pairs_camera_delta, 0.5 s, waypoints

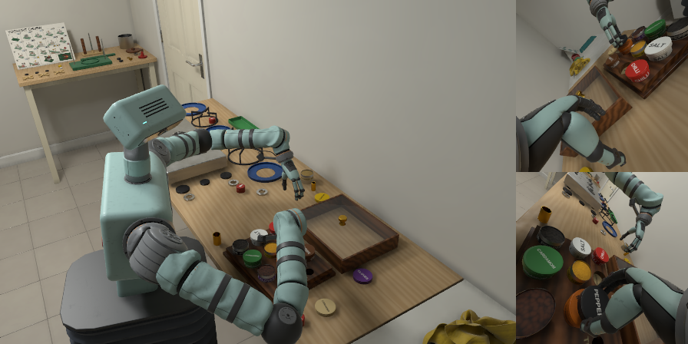R 90 239 1325, 5 86 51, 12 -51 85, 51, tips 13 6 105, 20 70 105, 5 70 105. L 120 73 1591, 3 86 51, -58 -40 71, 64, tips 12 -1 105, 20 -77 105, 6 -78 105. Base. Camera 969, -4 -86 -51

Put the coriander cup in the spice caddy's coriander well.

R: position x=-104 y=-26 z=+52 rotation rx=+0.2 ry=-3.6 rz=-2.2 grip=-15 thumb thumb_x=+1 thumb_y=+18 thumb_z=-2 index index_x=-1 index_y=-11 index_z=-1 middle middle_x=+0 middle_y=-9 middle_z=-2 | L: position x=+31 y=-46 z=+75 rotation rx=-0.6 ry=-18.0 rz=-10.9 grip=+1 thumb thumb_x=+0 thumb_y=+0 thumb_z=+0 index index_x=+0 index_y=+0 index_z=+0 middle middle_x=+0 middle_y=+0 middle_z=+0 | base forward=+0 left=+0 turn_left=+0.0
